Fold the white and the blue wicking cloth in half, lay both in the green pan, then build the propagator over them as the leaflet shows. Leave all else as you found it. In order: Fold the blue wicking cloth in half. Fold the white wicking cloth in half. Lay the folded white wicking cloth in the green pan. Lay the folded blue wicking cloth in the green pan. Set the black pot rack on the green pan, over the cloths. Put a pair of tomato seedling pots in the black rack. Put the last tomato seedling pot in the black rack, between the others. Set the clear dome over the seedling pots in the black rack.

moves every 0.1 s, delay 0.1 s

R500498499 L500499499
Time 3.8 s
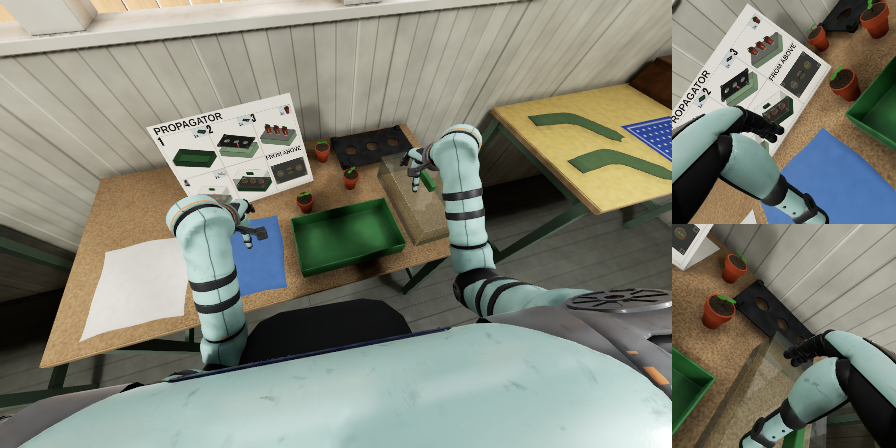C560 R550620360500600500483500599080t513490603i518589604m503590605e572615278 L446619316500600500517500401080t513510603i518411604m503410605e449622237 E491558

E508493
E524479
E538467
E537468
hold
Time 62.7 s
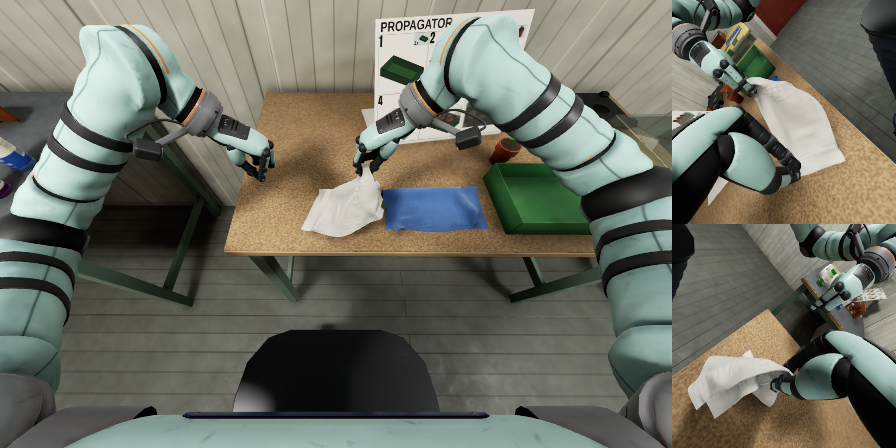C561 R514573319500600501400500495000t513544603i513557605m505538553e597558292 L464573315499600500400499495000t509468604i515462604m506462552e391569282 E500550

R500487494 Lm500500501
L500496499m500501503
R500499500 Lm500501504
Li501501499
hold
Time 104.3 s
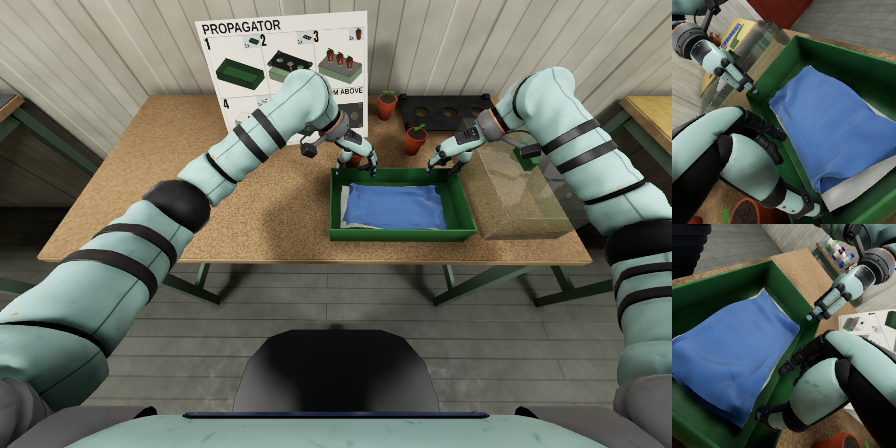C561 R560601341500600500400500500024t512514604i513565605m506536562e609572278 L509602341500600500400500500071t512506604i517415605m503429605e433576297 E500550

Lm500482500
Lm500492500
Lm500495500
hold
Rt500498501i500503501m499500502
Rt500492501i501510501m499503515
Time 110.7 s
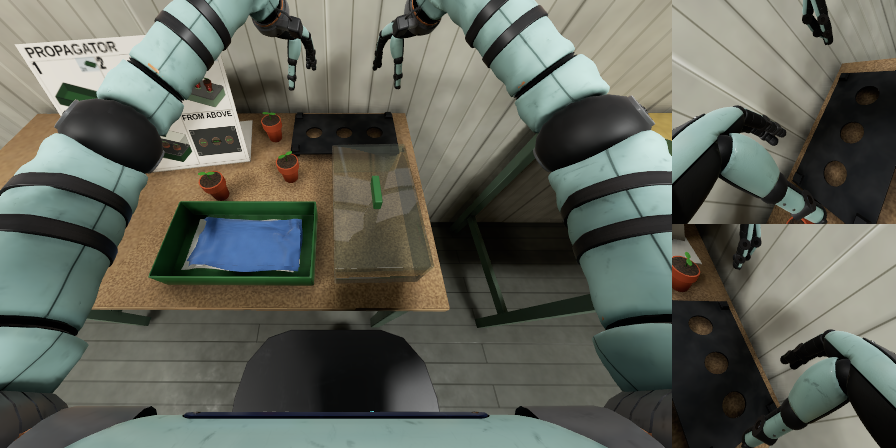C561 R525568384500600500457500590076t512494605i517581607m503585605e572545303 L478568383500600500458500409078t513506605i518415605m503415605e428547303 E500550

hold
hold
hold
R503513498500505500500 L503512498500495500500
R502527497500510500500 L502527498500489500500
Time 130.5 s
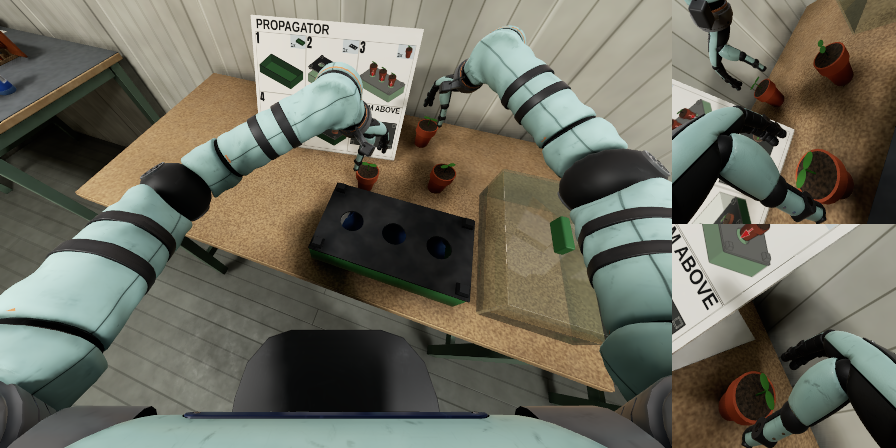C561 R565600391499600499484501599077t513495604i518584606m503584605e587560297 L518600348499600500426500433075t513505605i518417605m503416605e437571299 E500550

R498510498 L499511498500500499500
hold
hold
L499498499
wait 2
R498497498 L499498499
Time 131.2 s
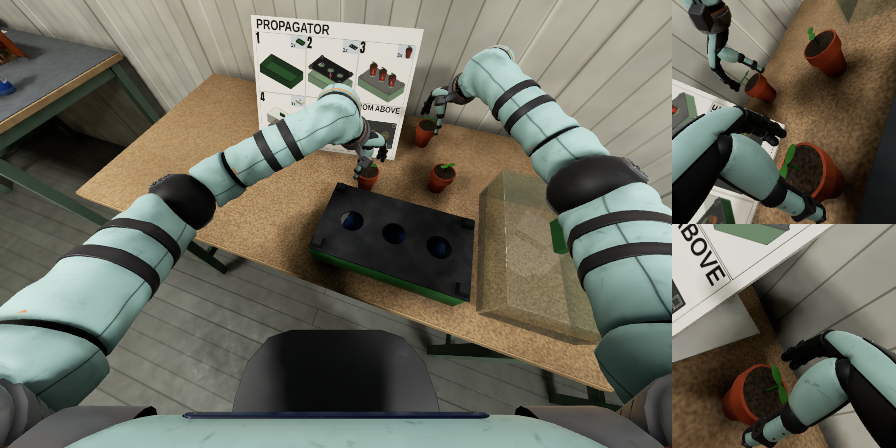C561 R565603391500600500484500599077t513495604i518584606m503584605e587561297 L518603348500600500426500433075t513505605i518417605m503416605e436573298 E500550

L498498499
hold
hold
hold
R499503498 L499504499
R499509498500499499500 L499509498
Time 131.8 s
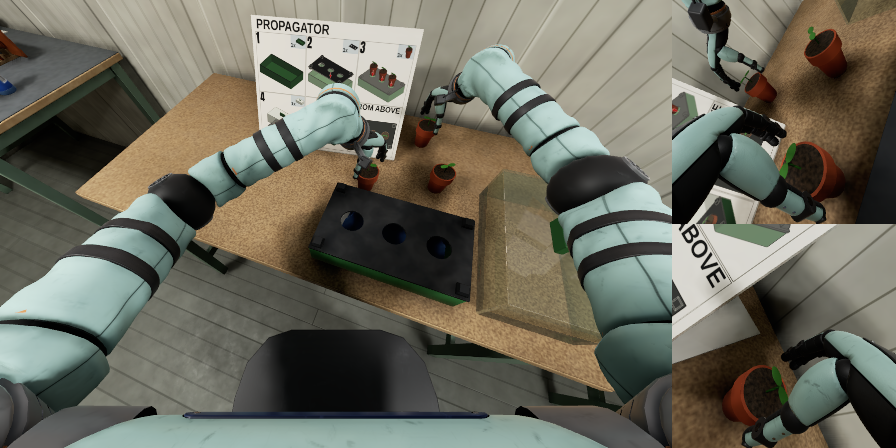C561 R564604391499600500484500599077t513495604i518584606m503584605e587562297 L518604348500600500426500433075t513505605i518417605m503416605e436574298 E500550

R499510498 L499510498
R499508498 L499509499
R499504497 L499505499
hold
R499498498
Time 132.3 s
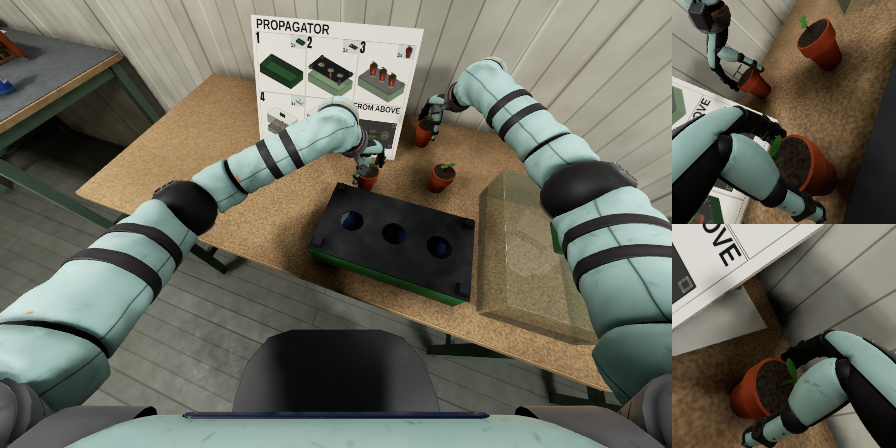C561 R564608391500600500483500599077t513495604i518584606m503584605e586564296 L518608348500600500426500433075t513505605i518417605m503416605e436576297 E500550

Rt500504500i499499499m500497500 Lt500498500i500503500m500502500
Rt500510500i499493499m500491500 Lt500492500i500508500m500508500
Rt500513500i500490499m500488500 Lt500489500i500512500m500512500
Rt500512500i500489500m500488500 Lt500489500i500511500m500512500
Rt500513500i500487500m500488500 Lt500490500i500511500m500512500
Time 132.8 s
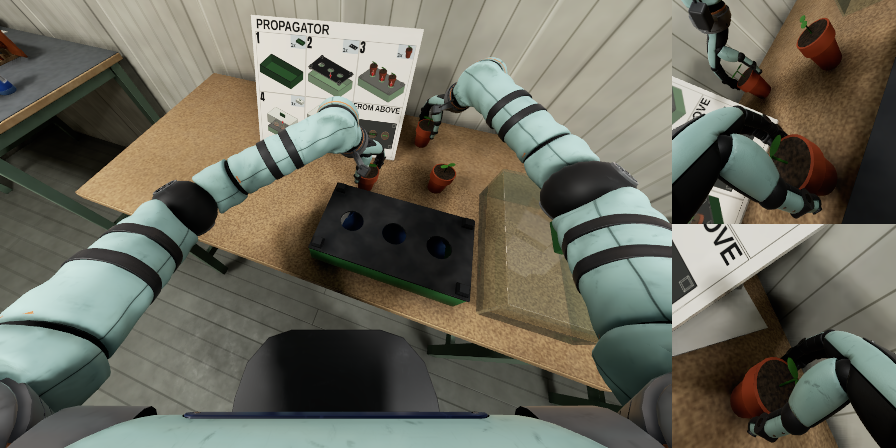C561 R564608391500600500483500599055t513506604i518574605m503573605e586564296 L518608348500600500426500433055t513495605i518428605m503427605e436576297 E500550

Rt500503500i500487500 Lt500501500i500501500m500512500
Rt500505500i500499500m500501500 Lt500496500i500501500m500499500
Rt500511500i500498500m500501500 Lt500490500i500503500m500498499
Rt501517499i500497500m500501499 Lt500485500i500506500m500498499
Rt501515499m500498499 Lt500488500m500501499
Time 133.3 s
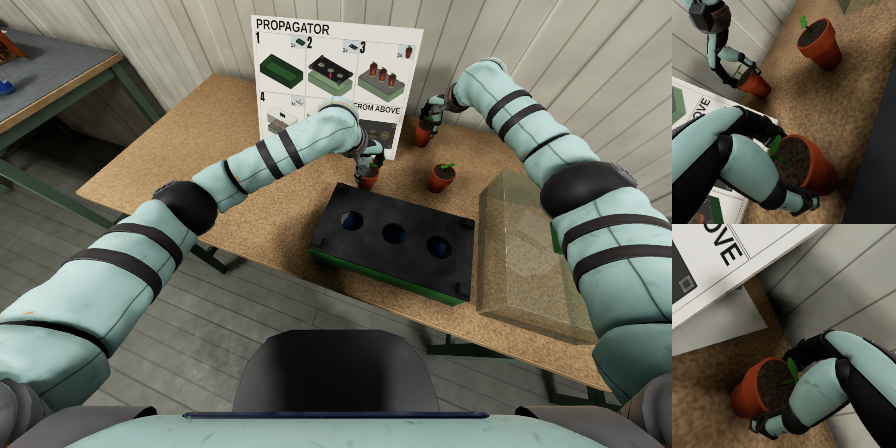C561 R564608391500600500483500599052t513507605i518573605m503572605e586564296 L518608348500600500426500433053t513494605i518428606m503428605e436576297 E500550

Rt501512499i500493500m500496499 Li499508499m500504499
Ri499492500
hold
R499496498 L499496498
R499487498 L499488498
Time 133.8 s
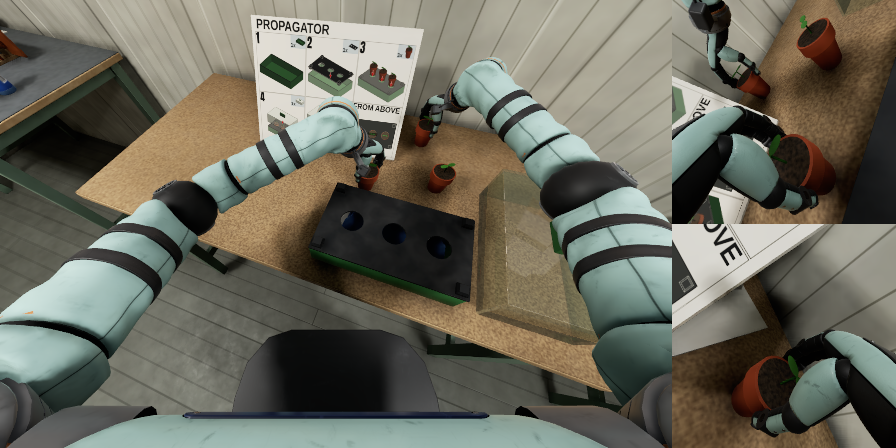C561 R564608391500600500483500599052t513508605i518573605m503572605e586563296 L518608348500600500426500433052t513494605i518429605m503429605e436576297 E500550

R499476498 L499477499
R499464498500499500500 L499465499500499500500
R498455497500498500500 L498456498500497500500
R495451492500496500500 L495451496500495500500
R490452485500495500500 L490453494500493500500
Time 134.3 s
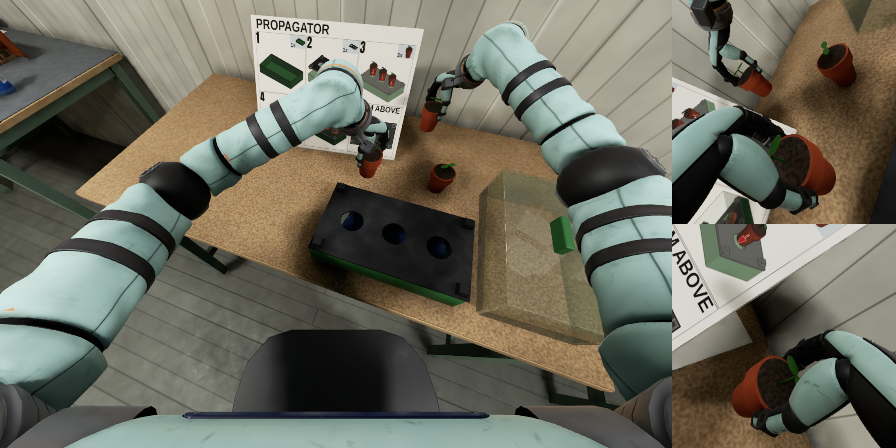C561 R563589390500600500480500598052t513508605i517573605m503572605e589556297 L517589347500600500429500430052t513494605i518429605m503429605e435565301 E500550

R480467472500495500500 L480468489500493500500
R471484460500495500500 L471484485500493500500e476499498
R468494455500495500500 L467494484500494500500
R467498454499495500500e517502488 L467498484499494500500
R467500454499495501500e513500491 L468499483499494501500
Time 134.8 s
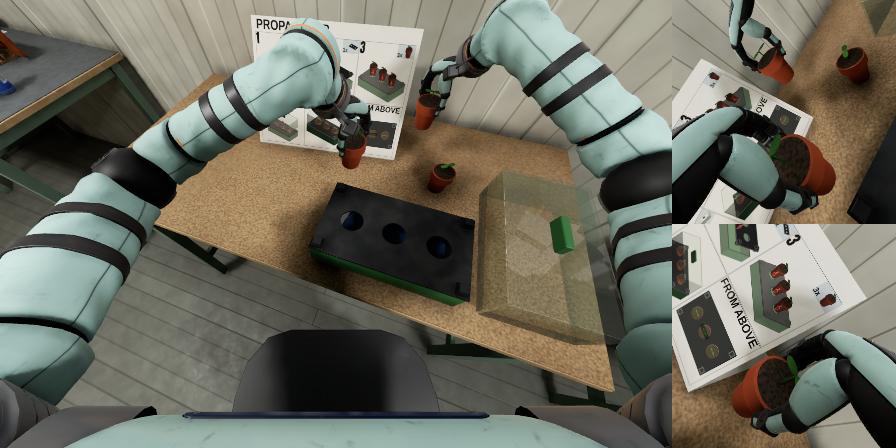C561 R548580368501600501470499595052t513508605i517573605m503572605e600555291 L501580339500600500440500420052t512494605i518429605m503429605e422563300 E500550

R467499455499495501500 L467500483500494501500
R467499454499495500500 L467500484500494500500
R467499454499495500500 L467499484499494500500
R467499454499495501500 L467499483499494500500
R468500455499496501500t499511499m501496500 L468499483499494501500
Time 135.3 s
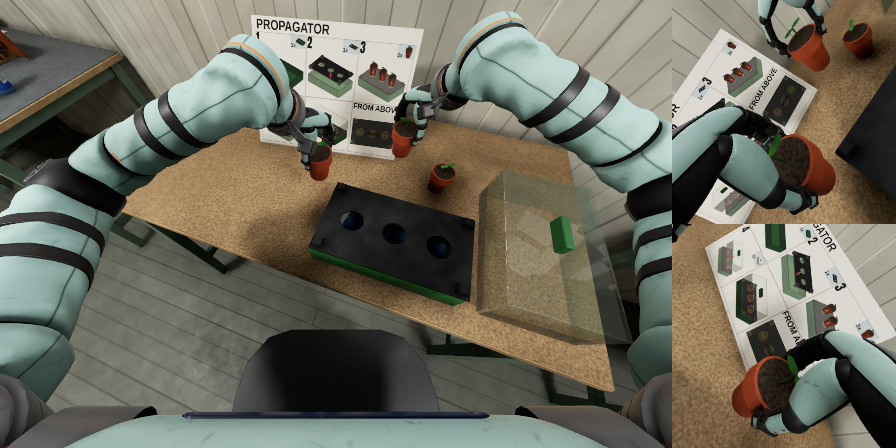C561 R532580346501600501462499593052t513508605i517573605m503572605e604554288 L485580331500600501448501415052t513494605i518429605m503429605e405562294 E500550

R468500455499496500500 L468500484499494501500
R469499456499495500500 L469499484499495500500
R474498463499496501500 L474499487500495500500e478500484
R480499473499497501500 L481499490
R489499485 L491499494499498501500
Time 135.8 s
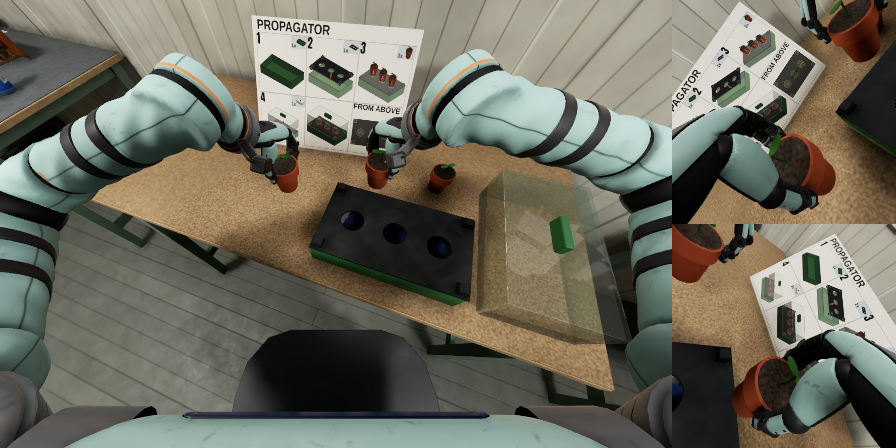C561 R517580325500600501456499590052t512508604i518573605m504573605e601552291 L470580324500600501456501410052t512494605i518429605m503429605e392560285 E500550

L498499498
R501499499499500500500
hold
Rt502511500
hold
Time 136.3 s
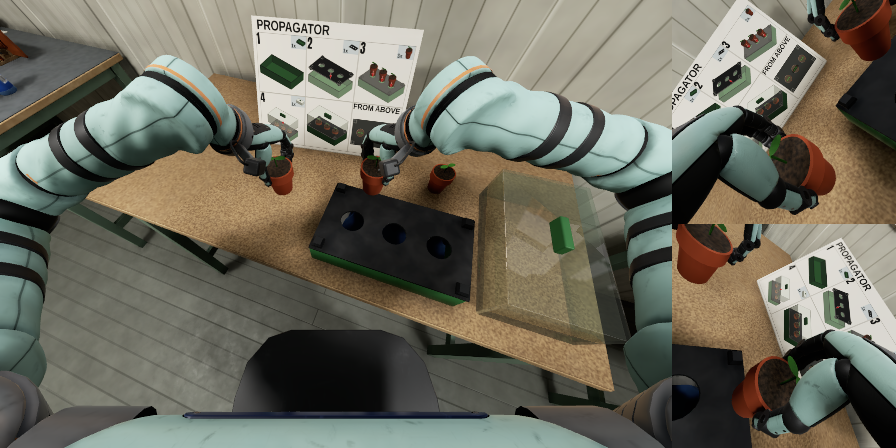C561 R517580324500600500456500590052t512508604i518573605m504573605e600551291 L470580324500600500457499410052t513494605i518429605m503429605e391559285 E500550

B499500496
B495501484
B489501467
B485502452
B481503442
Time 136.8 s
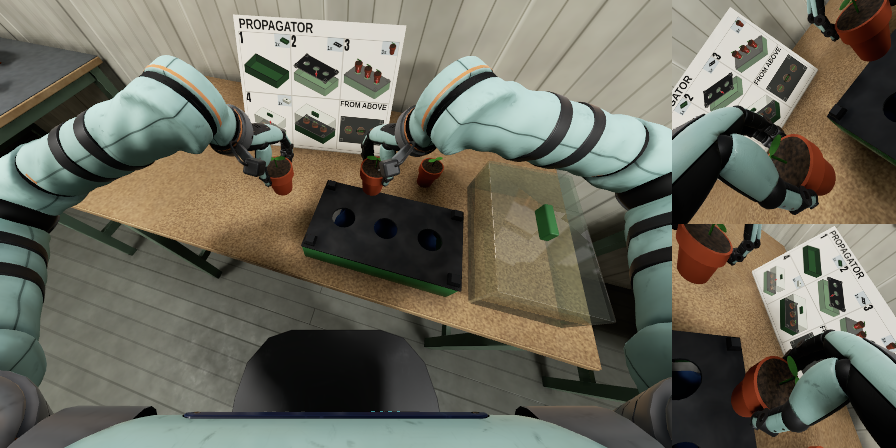C561 R517580324500600500456500590052t513508605i518573605m504572605e598551294 L470580324500600500457499410052t512494605i518429605m503429605e389559283 E500550

B480503437
B480502437
B482502442
B485502453
B490501468
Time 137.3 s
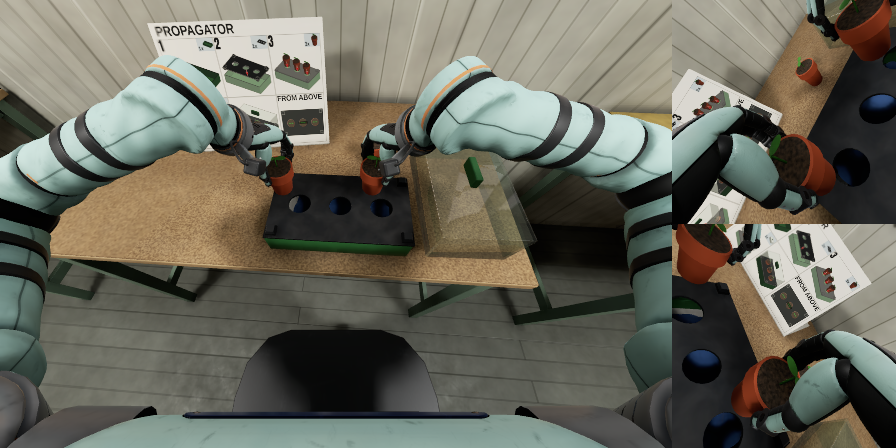C560 R517580325500600500456500590052t513508605i518573605m504572605e599552292 L470580324499600500457499410052t513494605i518429605m503429605e391559286 E500550

B495501485
hold
hold
Rt500511499i500492500
hold
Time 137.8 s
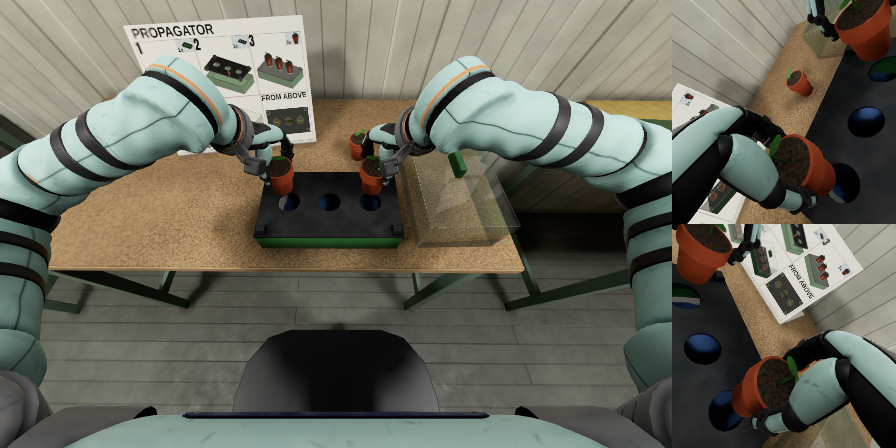C561 R517581324500600500456500590052t513508605i518573605m504572605e600551291 L470581324500600499457499410052t512494605i518429605m503429605e391559285 E500550

hold
R502506497 L502506497
R502516497 L503515496
R502520498500501501500 L502519497
R501518498 L501518498
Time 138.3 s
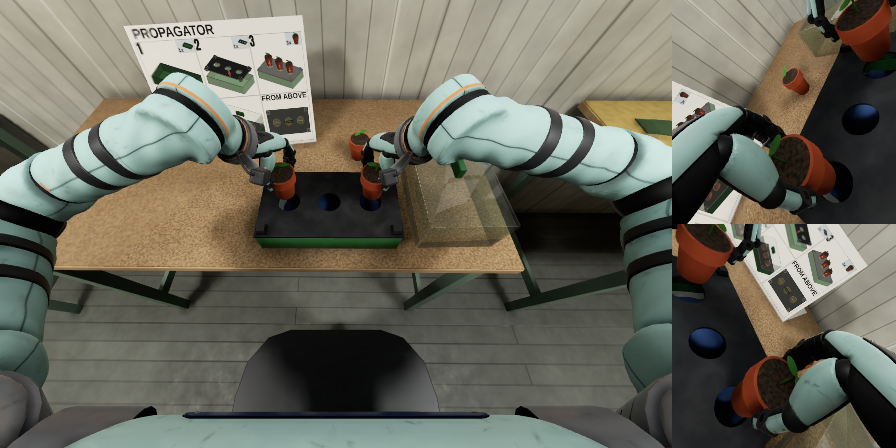C561 R518587324500600500456500590052t513508605i518573605m504572605e601556290 L470586323499600500457499410052t512494605i518429605m503429605e391564284 E500550

R500510498 L500510499
L500502499501501500500
hold
hold
hold
hold
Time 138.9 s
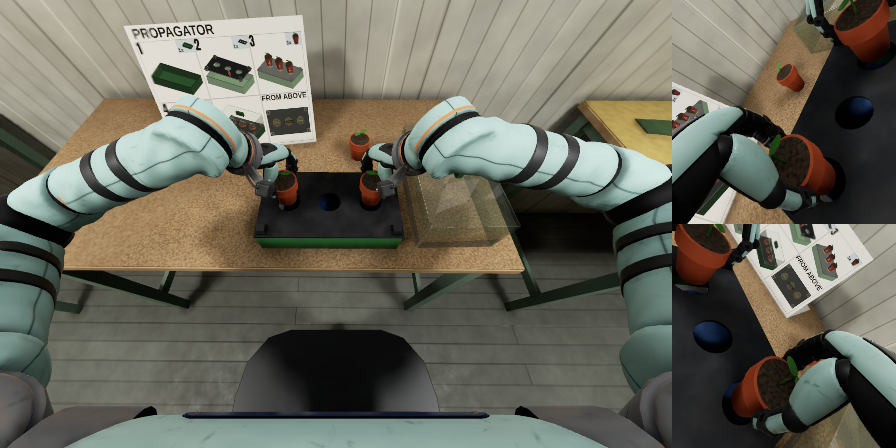C561 R518590324499600500456500590052t513508605i518573605m504572605e601558290 L470590324500600500456500410052t512494605i518429605m503429605e391566283 E500550

R501499499
R502499500 L501499499
Lt501489499m501503500
hold
hold
R499505498 L500505498
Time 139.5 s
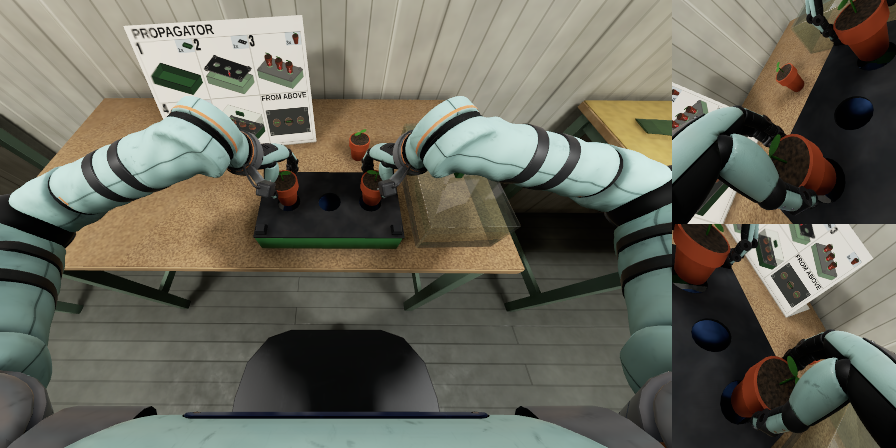C561 R518590324499600500456500590052t513508605i518573605m504572605e601558289 L471590324499600500456500410052t513494605i518429605m503429605e391566283 E500550

R499512498 L500512499
R500515499 L500515499
R500515499 L500515499
R500515498 L500515499
R500515498 L499515499
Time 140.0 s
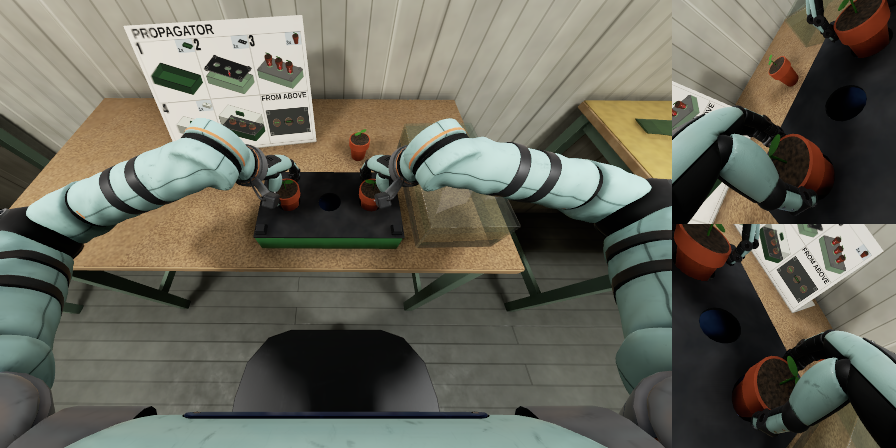C561 R518598324499600500456500590052t513508605i518573605m504572605e601564288 L471598324499600500456500410052t513494605i518429605m503429605e391572280 E500550

R500514499 L499514499
R500512499 L500512499
R500507499 L500507499
hold
hold
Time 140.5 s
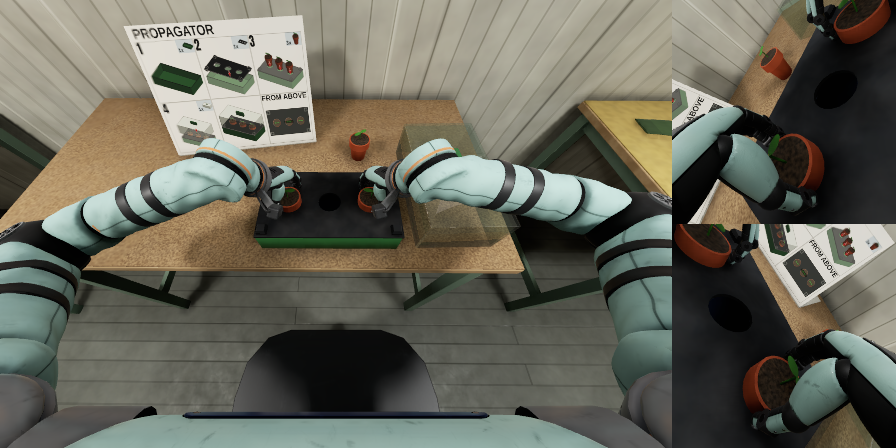C560 R518604324499600500456499590052t513508605i518573605m504572605e601568287 L470604324500600501456500410052t513494604i518429605m503429605e391576279 E500550

Rt500506500i500496500m500498500 Lt501495500i500504500m500501500
Rt500499500i500499500m500499500 Lt500501500i500501500m500501500
Ri500501500m500501500 Li500499500m500499500
Rt500499500i500502500m500502500 L500500499t500502500i500498500m500498500
Rt500498500i500503500m500503500 Lt500502500i500498500m500497500
Rt500497500i500503500m500504500 Lt500503500i500497500m500496500
Rt500492500i500507500m500508500 Lt500508500i500491500m500490500
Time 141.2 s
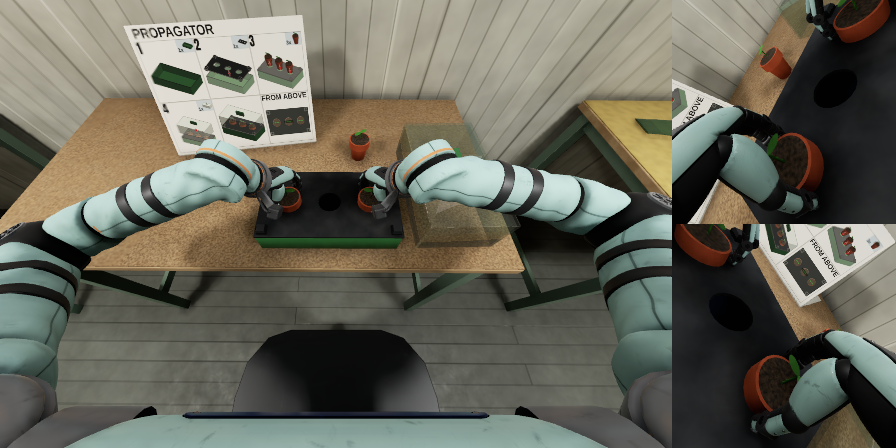C561 R518604324499600500456500590059t513504605i518577605m504576605e601568287 L470604324500600500456500410059t513498604i518425605m503426605e391576278 E500550

Ri500505500 Lt500506500i500492500m500489500
Lm500490500
Lm500493500
R500494499t500499500 L500494499m501500500
R500485499 L500485499m500503500e502495504
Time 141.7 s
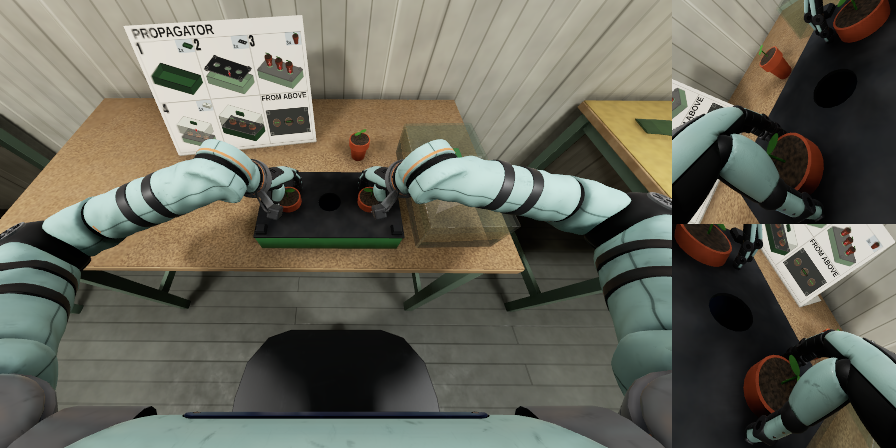C561 R518603324499600500456500590071t513497605i518581605m503582605e601567287 L470603324499600500456500410074t513503604i518418605m504415605e391575279 E500550

R500477499 L500477499m500504500
R500473499 L501472499
R500474499 L501473499
R500477499 L500477499
R500484499 L500483499
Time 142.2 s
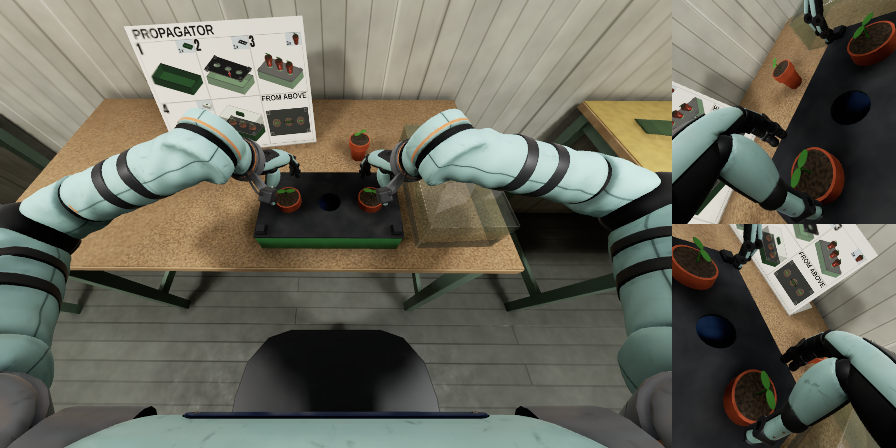C561 R518590324499600500456500590072t513497605i518581605m503582605e601559289 L470590324499600500456500410072t513503604i518418605m504418605e391567283 E500550

R500492499
hold
hold
R500486502500503500500t500498500i500503500m500502500 L497485499500502500500
R499475509500507500500 L492472497500505500500
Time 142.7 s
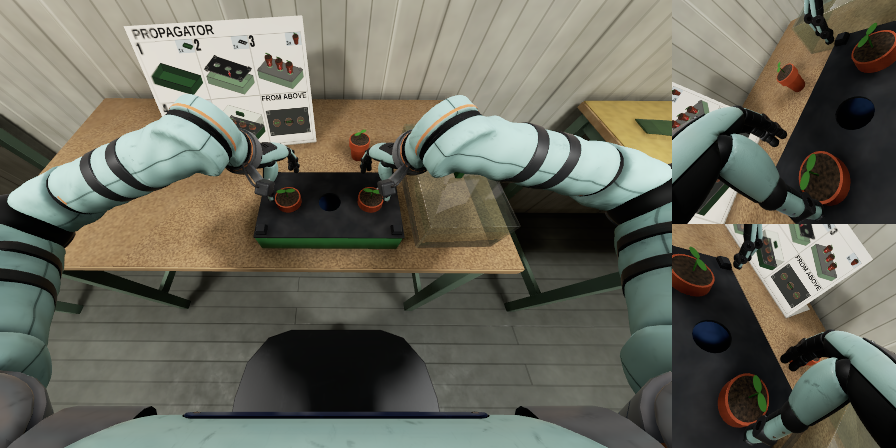C561 R518587324499600500458500591072t512497605i518582605m503582605e601556290 L470587324499600500455500411072t513503604i518418605m504418605e391564283 E500550

R498483526500510499500 L478475493500508499500
R496496543500512499500 L464483491500509499500e471494472
R495505552501512500500 L458489490500509500500e469497465
R496509553501511500500 L457493490499509500500e471496462
R497510553501511500500 L457494490499508500500e474494460
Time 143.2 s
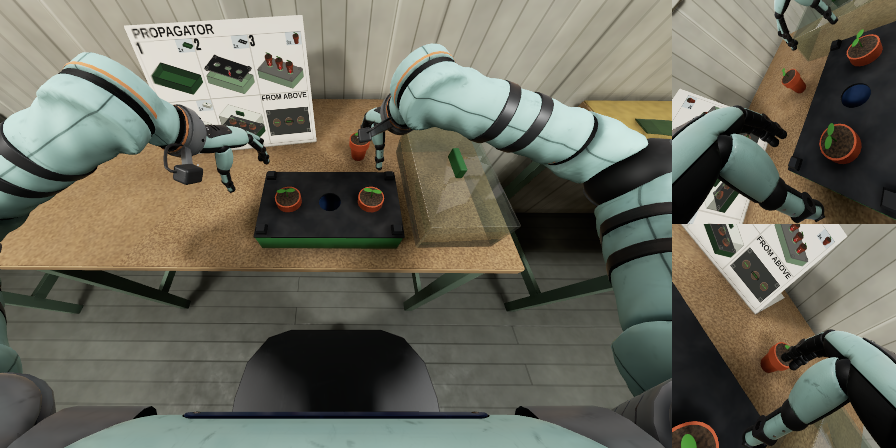C561 R516585347500600499478501598076t512495605i518584605m503584605e590554297 L452578319501600500441501419072t513503604i518418605m504418605e376559268 E500550

R498511553501511500500 L458494489500508501500e477493460
R498511552501511500500 L459494489500508501500e481493462
R497513549502511500500 L461494490499508500500e485495465
R498519537502508499500 L470495493499506500500e491497476
R500525523502505499500 L481497495500504501500
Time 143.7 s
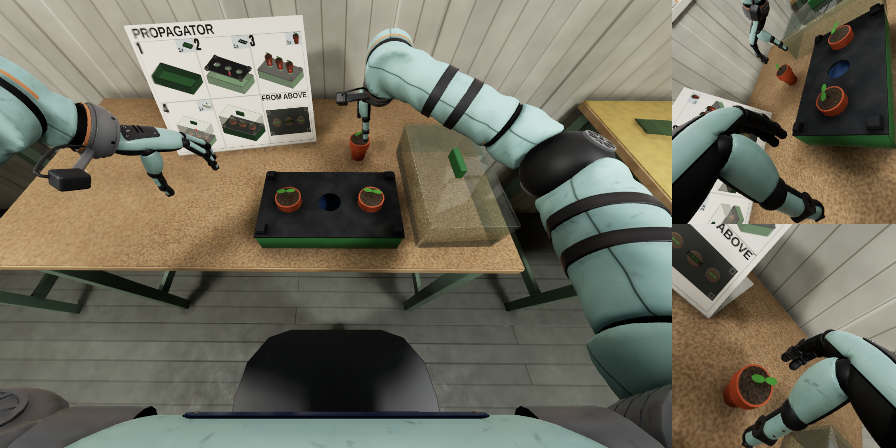C561 R514595375501600499498501600076t512495605i518584605m503584605e572557303 L430576314501600500430501429072t513503604i518418605m504418605e367555247 E500550

R501527511 L492498497
R502523503
R502513499
R501504498
L500499498
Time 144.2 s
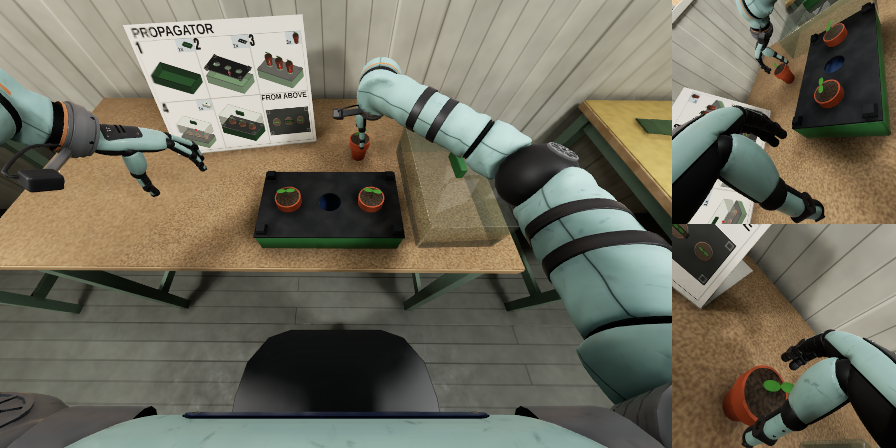C561 R514603377501600500499500600076t512495605i518584605m503584605e569561302 L428575314500600500429500430072t513503604i518418605m504418605e366555246 E500550

hold
R501499499
R501503499500501501500 L501498499
R501508499
R502510499
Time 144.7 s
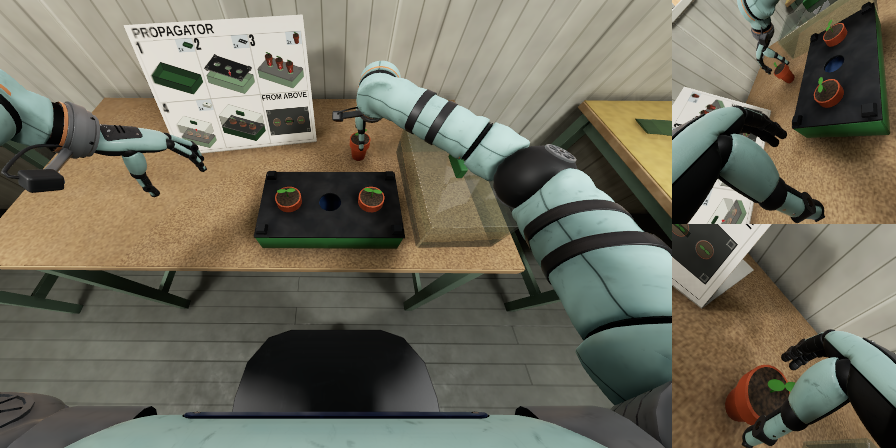C561 R514605377500600500500500600076t512495605i518584605m503584605e569563302 L428575314500600500429500429072t513503604i518418605m504418605e366555246 E500550

R502509499
R501505499
hold
hold
Rt500502500i499497500m500497500
Rt500508500i499492500m500492500
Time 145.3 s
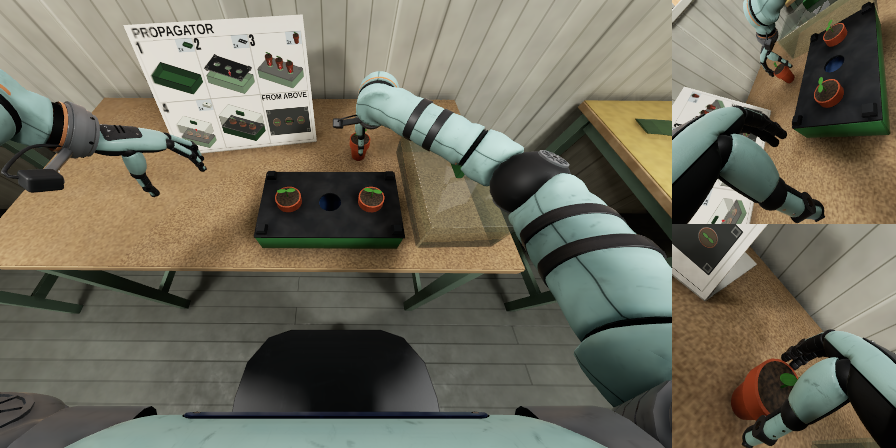C561 R514608377500600500500500600075t512495605i518583606m503583605e569564302 L428575314500600500429500429072t513503604i518418605m504418605e366555246 E500550

Rt500511500i500489500m500488500
Rt500511500i500489500m500488500
Rt500510500i500489500m500488500
Rt500506500i500489500m500488500
Rt500503500i500501500m500501500
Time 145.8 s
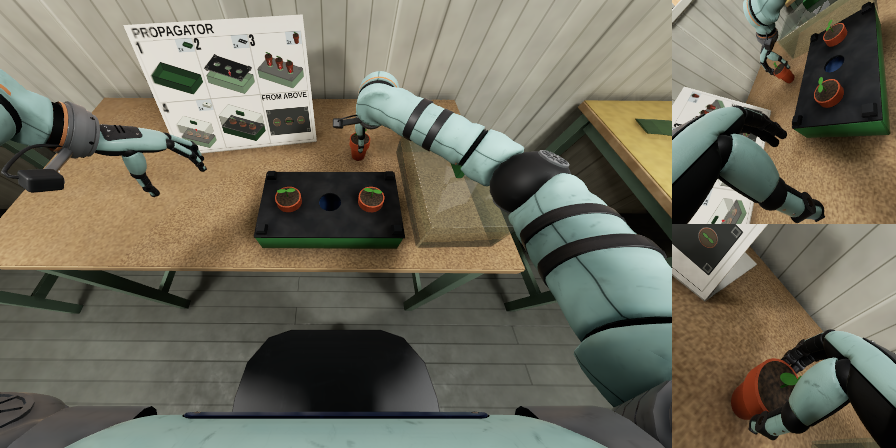C561 R514608377500600500500500600053t513504605i518570606m503569606e569564302 L428575314500600500429500429072t513503604i518418605m504418605e366555246 E500550

R501498498t500509500i500499500m500501499
Rt500514500i500498500
Rt500512500i500495500m500498499
R501498499i500493499m500495499
hold
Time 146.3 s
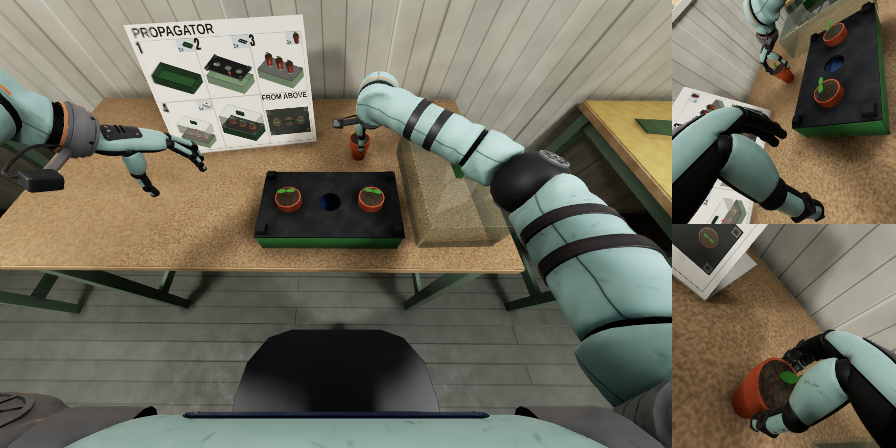C561 R514608377500600500500500600052t512507605i518572605m503572605e569564302 L428575314500600500429500429072t513503604i518418605m504418605e366555246 E500550

hold
hold
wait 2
R502498498
hold
hold
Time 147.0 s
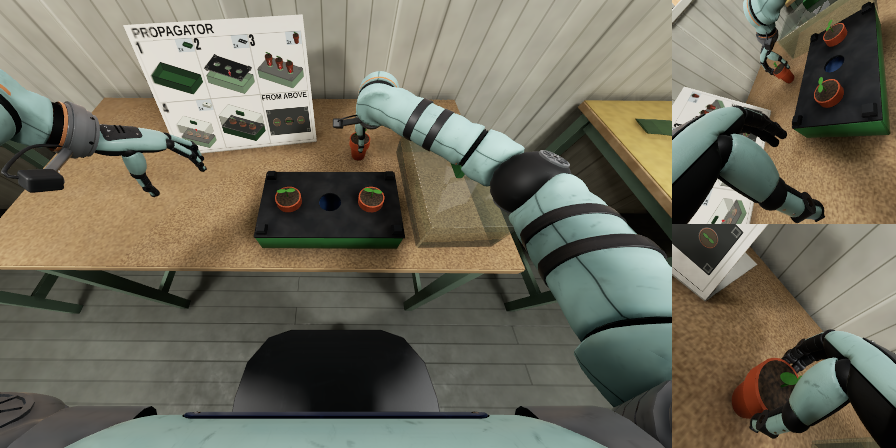C561 R514608377500600500500500600052t512506605i518571605m503571605e569564302 L428575314500600500429500429072t513503604i518418605m504418605e366555245 E500550

R501498499
hold
R501492499
R501482498
R501473492500499501500
R500466481500496500500
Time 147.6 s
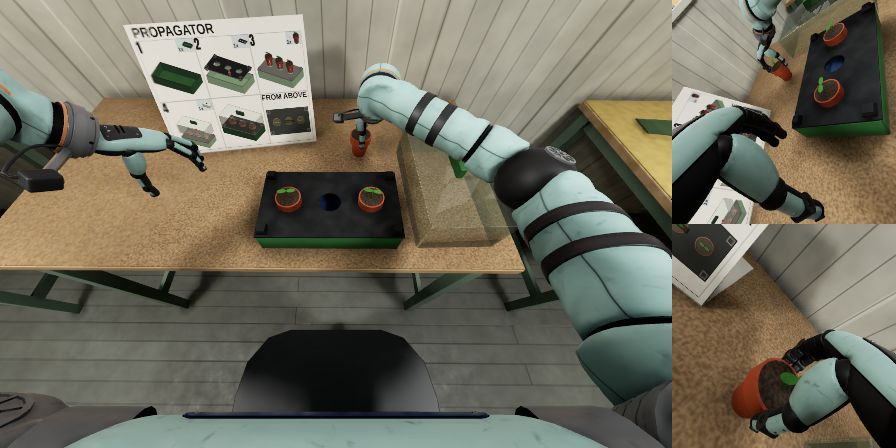C561 R514602376500600500499500600052t512506605i518571605m503571605e571562302 L428575314500600500429500429072t513503604i518418605m504418605e366555245 E500550

R500462471500492500500
R500461463500490500500
R497465457499489500500
R491471454499489500500
R484478453499489500500
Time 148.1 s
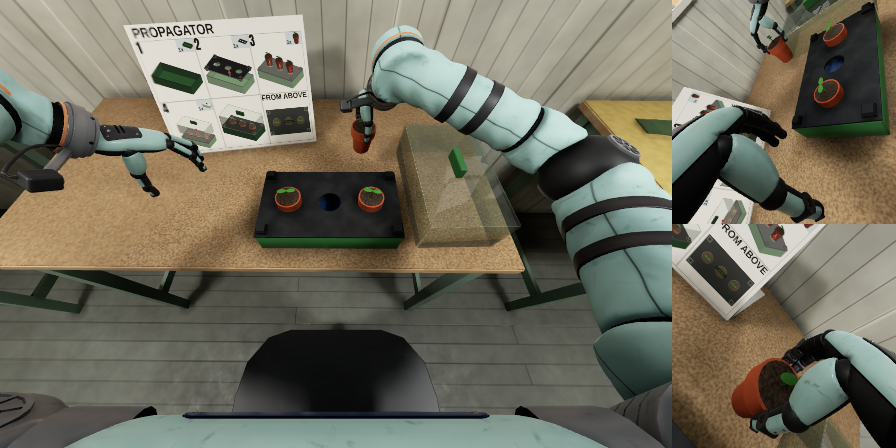C561 R511582353500600501479499598052t512506605i518571605m503571605e583555300 L428575314500600500429500429072t513503604i518418605m504418605e366555246 E500550

R478487452499489500500
R474494452499489500500
R472497452499489500500
R474502456499490500500
R478510462499491500500
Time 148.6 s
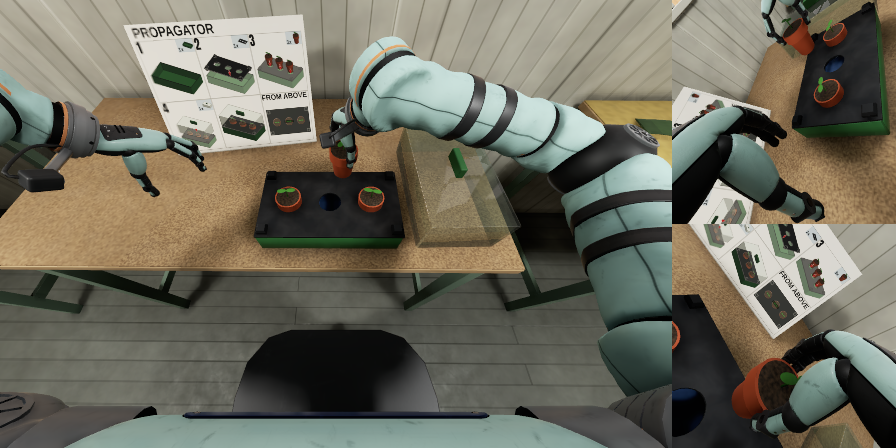C561 R499581331500600501462499593052t512506605i518571605m503571605e581553301 L428575314500600500429500429072t513503604i518418605m504418605e366555246 E500550

R485517473499494500500
R493521486499497501500
R499516495
R501507498
hold
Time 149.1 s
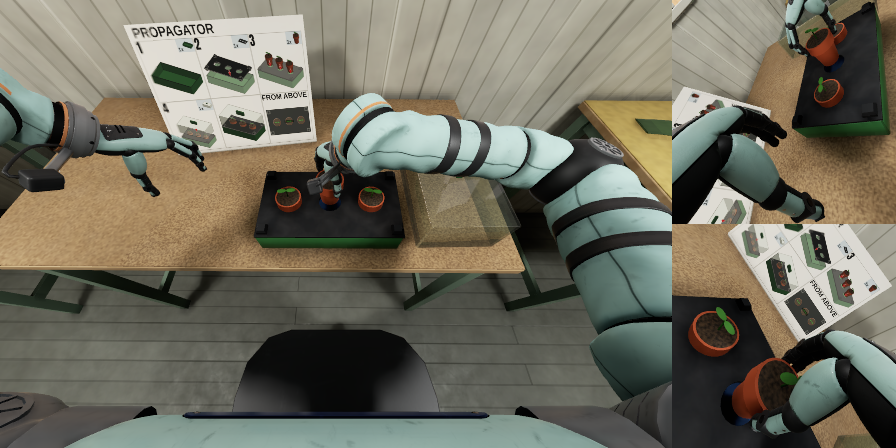C561 R494589324499600500457500590052t512506605i518571605m503571605e579558301 L428575314500600500429500429072t513503604i518418605m504418605e366555246 E500550

hold
R500505499
R501512500
R501515499
R501514499
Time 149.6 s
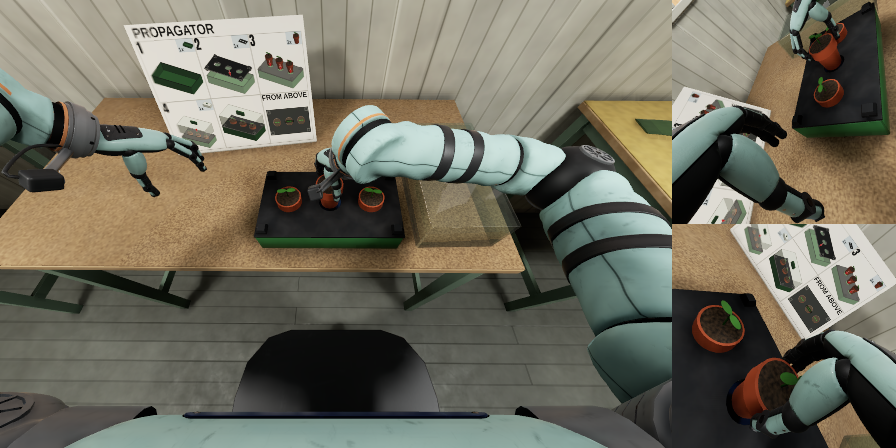C561 R494595324499600500457500590052t512506605i518571605m503571605e579562300 L428575314500600500429500429072t513503604i518418605m504418605e366555246 E500550

R501515499
R501515499
R501514498
R500512498
R501507499
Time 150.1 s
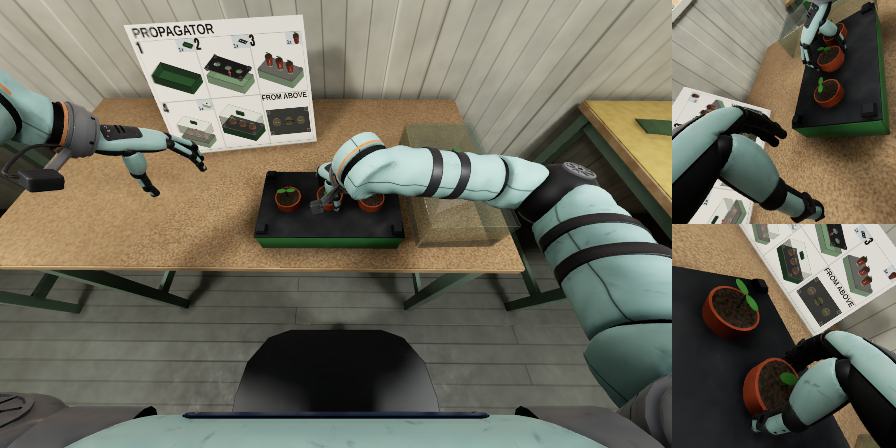C561 R494603324499600500457500590052t512506605i518571605m503571605e579568298 L428575314500600500429500429072t513503604i518418605m504418605e366555246 E500550

hold
hold
hold
Rt501505500i499497500m500498500
Rt500501500i500500501m500499500
Rt500499500i500501500m500501500
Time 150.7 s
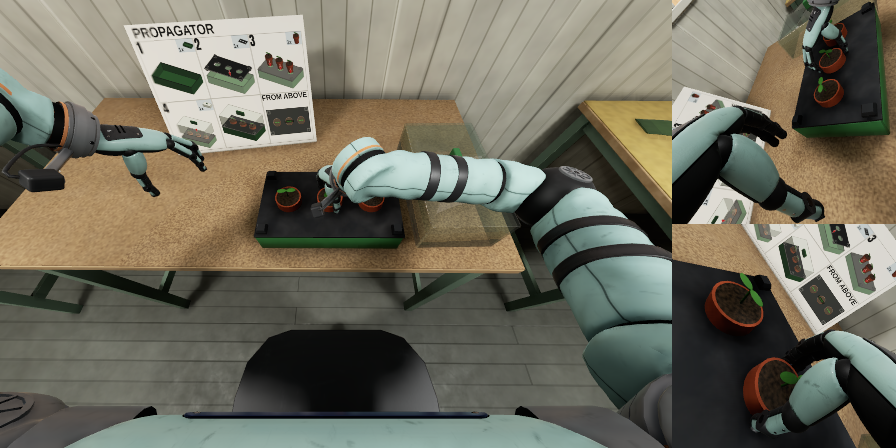C561 R494604324499600500457500590053t513505605i518572605m503571605e579568298 L428575314500600500429500429072t513503604i518418605m504418605e366555246 E500550

Rt500498500i500502500m500502500
Rt500498500i500502499m500503500
Rt500497500i500503500m500503500
Rt500493500i500508500m500508500
Rt500494500
Rm500506500
hold
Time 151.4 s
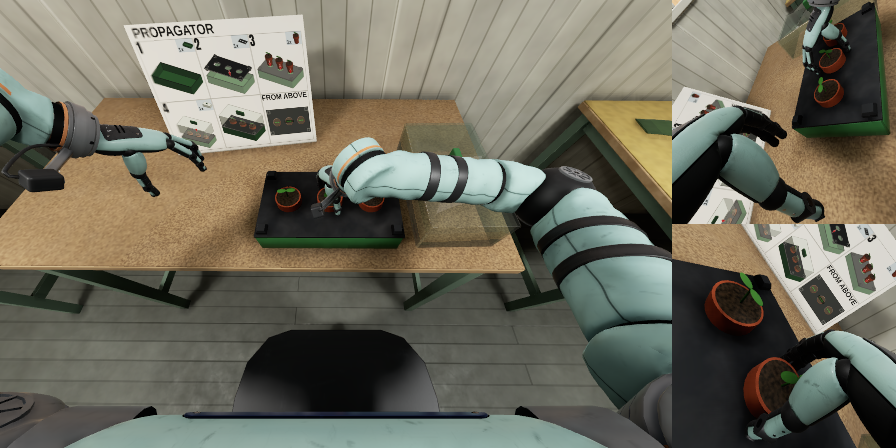C561 R494604324499600500457500590071t513497605i518581605m503580605e579568298 L428575314500600500429500429072t513503604i518418605m504418605e366555246 E500550

R500494499
R500485499
R501477499
R501474499
R501474499
